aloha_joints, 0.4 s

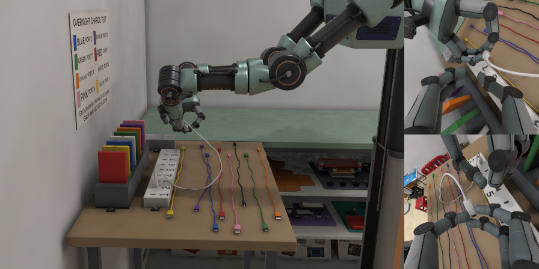R joints 36 -8 50 40 -86 27, 586 4 1003, -4 71 -70, 90 -28 -34, 0, tips 0 -11 129, 12 13 131, -12 -2 128. L joints 42 -4 47 43 -84 -54, 635 33 1036, 5 -72 -69, -58 54 -60, 20, tips 0 19 145, 12 -18 146, -12 -18 146. Torso joints 909. Base. Camera 510 1435 1398, 2 -96 -27, -100 -2 1
[0.727, -0.066, 0.817, 0.753, -1.466, -0.936, 0.16, 0.000, 0.019, 0.145, 0.012, -0.018, 0.146, -0.012, -0.018, 0.146, 0.629, -0.136, 0.871, 0.690, -1.504, 0.469, 0.00, 0.000, -0.011, 0.129, 0.012, 0.013, 0.131, -0.012, -0.002, 0.128, 0.909, 0.000, 0.000, 0.000]

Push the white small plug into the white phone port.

[0.543, -0.059, 1.080, 0.808, -1.465, -0.863, 0.16, 0.000, 0.019, 0.145, 0.012, -0.019, 0.147, -0.012, -0.019, 0.147, 0.629, -0.136, 0.872, 0.690, -1.504, 0.469, 0.00, 0.000, -0.003, 0.124, 0.012, 0.003, 0.126, -0.012, -0.003, 0.126, 0.909, 0.000, 0.000, 0.000]
